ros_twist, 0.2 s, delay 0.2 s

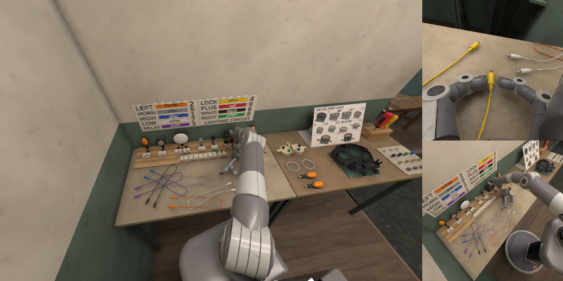R 435 -279 23, -80 35 -48, 31 93 17, 16, tips 0 -21 158, 30 125 157, 0 18 160, -30 125 156. Base. Camera 14 123 890, 64 -29 -71, -41 -91 0

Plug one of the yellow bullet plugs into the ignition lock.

twist: {linear: {x: 0.001, y: -0.001, z: -0.022}, angular: {x: 0.00, y: 0.00, z: 0.00}}
gripper: {position: 0.011}
thumb: {thumb_x: 0.000, thumb_y: 0.023, thumb_z: 0.001}
index: {index_x: 0.000, index_y: 0.000, index_z: 0.000}
middle: {middle_x: 0.000, middle_y: -0.020, middle_z: 0.000}
ring: {ring_x: 0.000, ring_y: 0.000, ring_z: 0.000}
cmd_vel: {linear: {x: 0.000, y: 0.000}, angular: {z: 0.00}}
